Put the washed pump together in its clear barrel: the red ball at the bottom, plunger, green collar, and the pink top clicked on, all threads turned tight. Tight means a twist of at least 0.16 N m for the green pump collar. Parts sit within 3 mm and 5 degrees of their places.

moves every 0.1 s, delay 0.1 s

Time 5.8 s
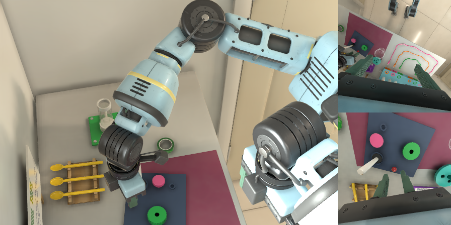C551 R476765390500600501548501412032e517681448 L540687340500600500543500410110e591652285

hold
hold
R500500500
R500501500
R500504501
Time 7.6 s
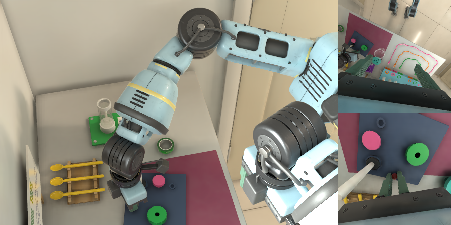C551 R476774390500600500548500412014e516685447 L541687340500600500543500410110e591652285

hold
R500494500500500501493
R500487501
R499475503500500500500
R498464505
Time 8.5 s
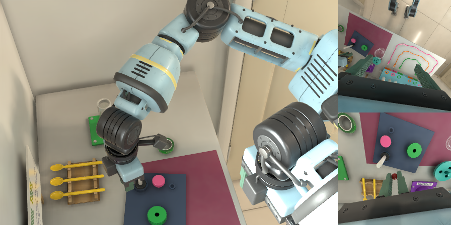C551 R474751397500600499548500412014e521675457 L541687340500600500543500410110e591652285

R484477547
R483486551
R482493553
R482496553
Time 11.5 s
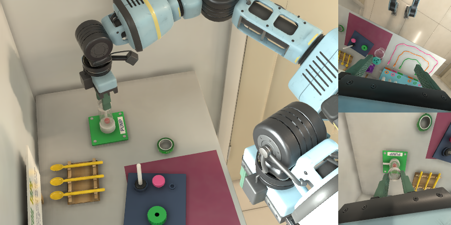C551 R457748450499600501548501412030e529682477 L541687340500600500543500410110e591652285

R507489486
R513490476
R518492464
R522495457
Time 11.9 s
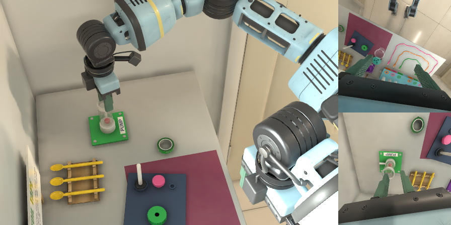C551 R461743443499600501548501412030e530679477 L541687340500600500543500410110e591652285

R524498453
R525500452499500499500
R525502452
R524503454e493495485
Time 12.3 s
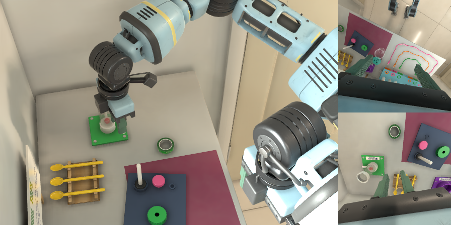C551 R472742423499600501548501412030e528675472 L541687340500600500543500410110e591652285

R521505459
R517507466
R511508478499500499500
R507508488
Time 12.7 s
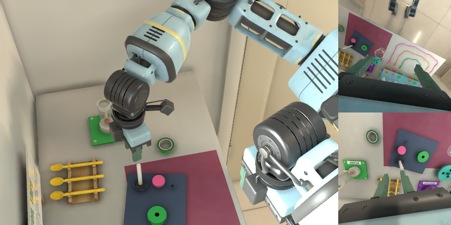C551 R480745406499600501548501412030e525673466 L541686340500600500543500410110e591652285

hold
R500501499
hold
hold
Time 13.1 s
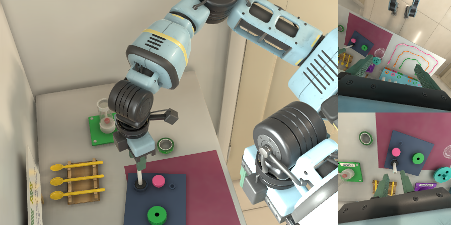C551 R481747404500600500548500412030e525674465 L541687340500600500543500410110e591652285

R500505500
R500511500
R500516500
R501519500
R501517501
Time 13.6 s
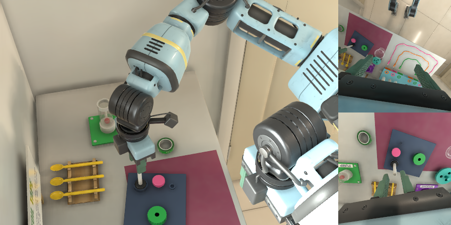C551 R481752404500600500548500412030e524676464 L541687340500600500543500410110e591652285

R500512501
R500507500
hold
hold
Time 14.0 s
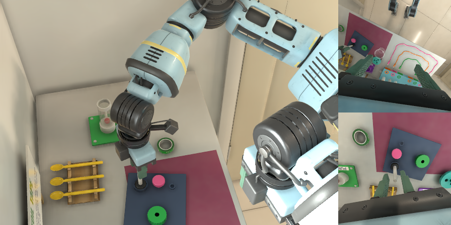C551 R481756404500600500548500412030e523677464 L541687340500600500543500410110e591652285

R500499500500500500470
hold
R500500500
hold
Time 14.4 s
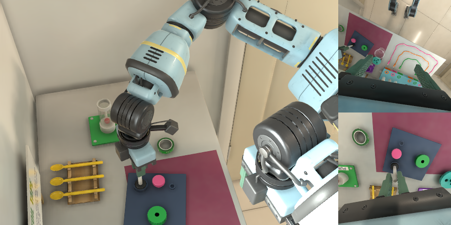C551 R481756404500600500548500412009e523677464 L541687340500600500543500410110e591652285

hold
hold
R500494500
R500487500
R499474501
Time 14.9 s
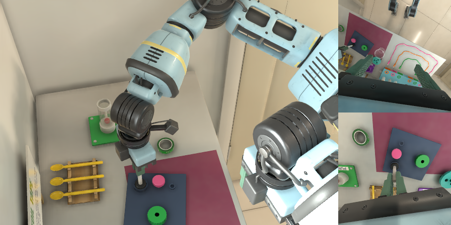C551 R481754404500600500548500412009e524676464 L540687340500600500543500410110e591652285

R498464504
R495455511
R491452519
R485457529e509495513
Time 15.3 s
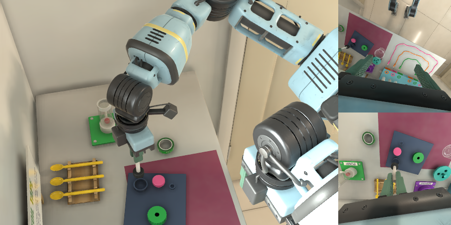C551 R480738408500600500548500412009e528670468 L541687340500600500543500410110e591652285

R480467537501500501500
R477480545
R475490549
R474496550
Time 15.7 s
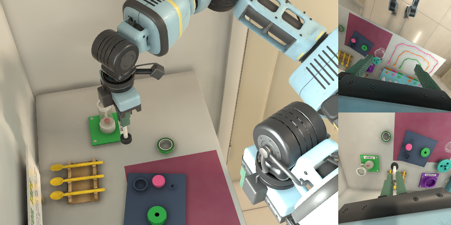C551 R471726424500600500548500412009e531671474 L541687340500600500543500410110e591652285

R474500548
R476502544
R480502538501500501500
R486502527
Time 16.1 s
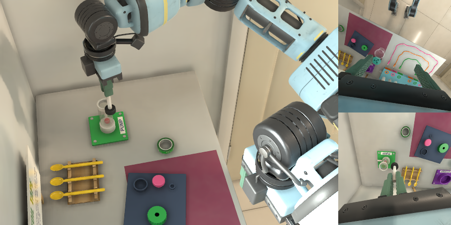C551 R460725444500600500548500412009e531674475 L540687340500600500543500410110e591652285

R492502516
R496501507
hold
hold
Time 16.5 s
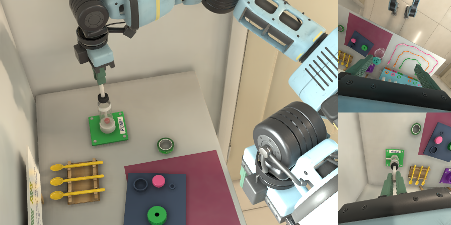C551 R457726451499600501548501412009e530674475 L541687340500600500543500410110e591652285

hold
R500504499
R499508499
R499510500
R500510500
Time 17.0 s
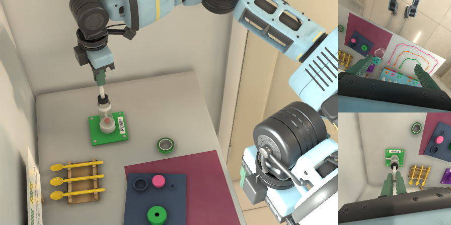C551 R457728450499600501548501412009e530675475 L541687340500600500543500410110e591652285

R500511500
R500514500
R500519500
R500523500
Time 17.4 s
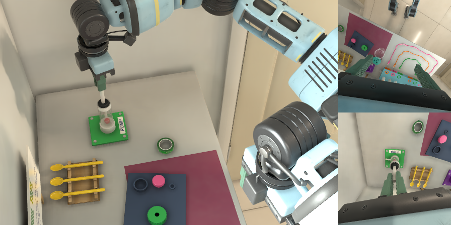C551 R457734450499600501548501412009e530677476 L541687340500600500543500410110e591652285

R500523500
R500521500
R500515500
R500509500
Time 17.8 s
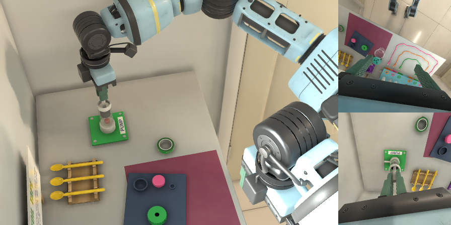C551 R457743450499600501548501412009e529680476 L541687340500600500543500410110e591652285

R500504500
hold
R500501500
hold
R500501500500500500517
hold
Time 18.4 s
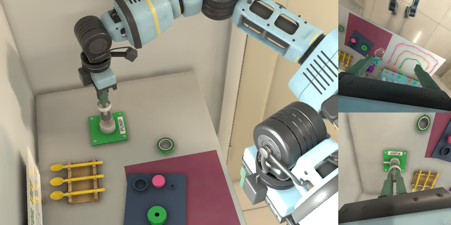C551 R457745450499600501548501412009e529681476 L541687340500600500543500410110e591652285

hold
hold
hold
hold
R500494499500500500535
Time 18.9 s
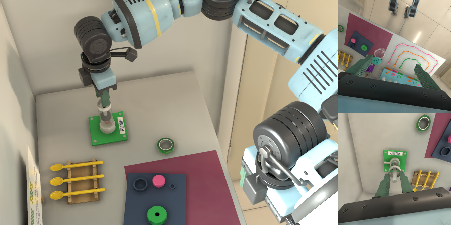C551 R457745450499600501548501412026e529681476 L541687340500600500543500410110e591652285

R501488498500499500500
R504482491500496500500
R509479483500493500500
R515482471500488500500
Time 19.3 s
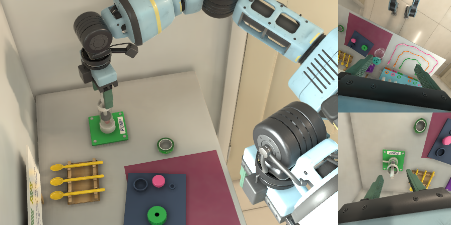C551 R459738447499600501553501415061e530678476 L540687340500600500543500410110e591652285

R520489462500484499500e501494498
R522496458500482499500e499498497
R523501457500482500500e498496495
R523505457500482500500e496496492
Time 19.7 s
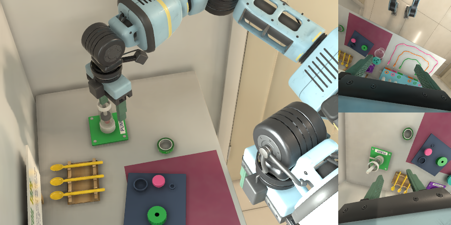C551 R468736429499600501572501431061e530676475 L540687340500600500543500410110e591652285

R523506456499482500500
R523507456499482499500
R522507456500482499500
R522510456500482500500
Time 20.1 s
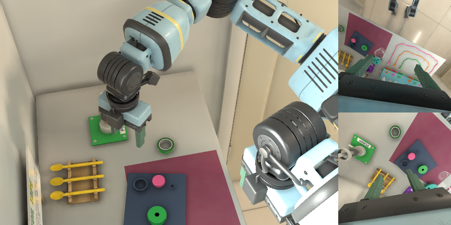C551 R478738410500600501588501453061e527673469 L541687340500600500543500410110e591652285

R523513457499482500500
R523519458499482499500
R521525460499483499500
R518534465499486500500
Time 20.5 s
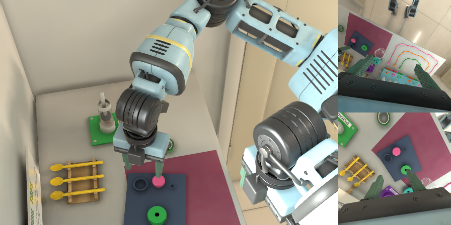C551 R487746392500600500598500478061e522673458 L541687340500600500543500410110e591652285

R514540472499489500500e488515479
R509541482500493500500e489519483
R505536490500496500500
R502526495
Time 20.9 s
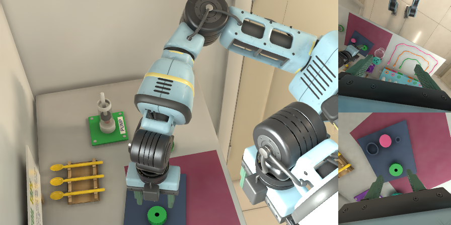C551 R492763383500600500600500490061e518680450 L540687340500600500543500410110e591652285

R501516499
R500508500
hold
hold
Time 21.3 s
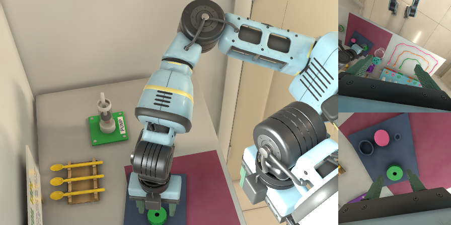C551 R492768383500600500600500491061e517682449 L541687340500600500543500410110e591652285

hold
R500502500
R500506500
R500511499
R500514499
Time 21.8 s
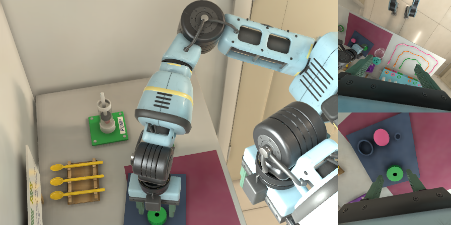C551 R492770383500600500600500491061e517683448 L541687340500600500543500410110e591652285

R500512499
R500507499
R500503500
hold
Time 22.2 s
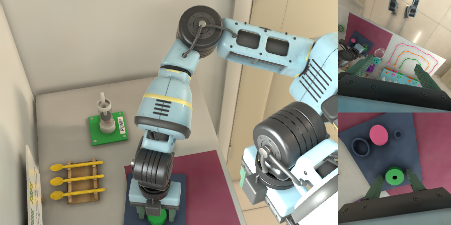C551 R492774383500600500600500491061e516685447 L541687340500600500543500410110e591652285

hold
R500500500500500500474
hold
hold
hold
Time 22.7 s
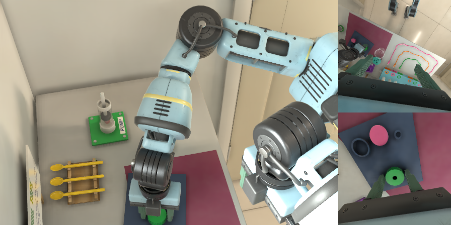C551 R492774383500600500600500491044e516685447 L541687340500600500543500410110e591652285

hold
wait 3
R500495500
R500489500
R499478502500499500500
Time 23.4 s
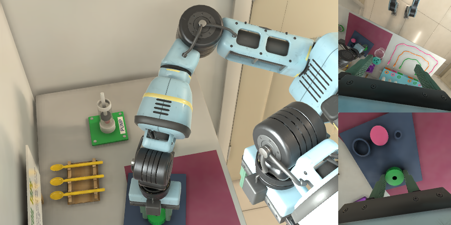C551 R492771383500600500600500491044e516683448 L540687340500600500543500410110e591652285

R498468504500498500500
R496459509500497500500
R493455515500495500500
R489456522500491500500
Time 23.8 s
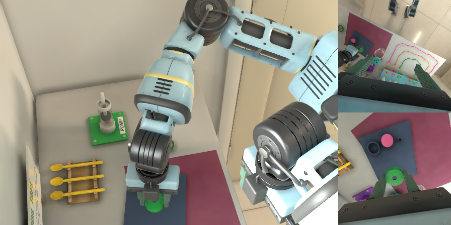C551 R490755386500600500600500495044e520676454 L541687340500600500543500410110e591652285

R485461529500489500500
R481469536500487500500
R478477542501485500500
R478485544501483500500e509507524
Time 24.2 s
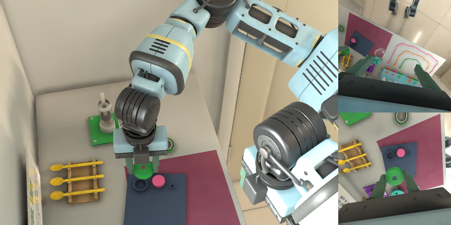C551 R482741401500600500599500515044e525674465 L541687340500600500543500410110e591652285

R477489545501483501500e509509523
R476492546501483501500
R476493546500482501500
R476494546500482501500
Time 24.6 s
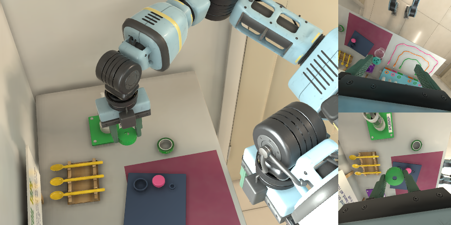C551 R472737421500600500592500540044e528678474 L541687340500600500543500410110e591652285

R476494546501483501500
R476494546501483500500
R477495544501483500500
R481496538501485501500
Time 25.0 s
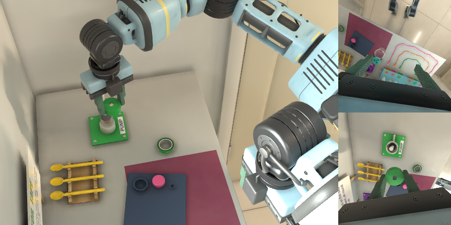C551 R462734441500600501579499562044e530679477 L541687340500600500543500410110e591652285

R485497530500488501500
R490499520500492500500
R494501512501495500500
R497501505
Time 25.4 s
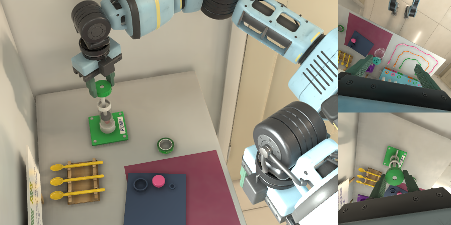C551 R457734450500600501570499571044e529680477 L541687340500600500543500410110e591652285

hold
hold
R500504499
R499509499499500500500
R499514499
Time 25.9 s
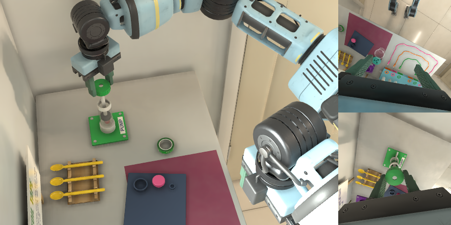C551 R457735451500600502570499572044e529681477 L541687340500600500543500410110e591652285

R500515500499500499500
R500515500
R500514500
R500516500
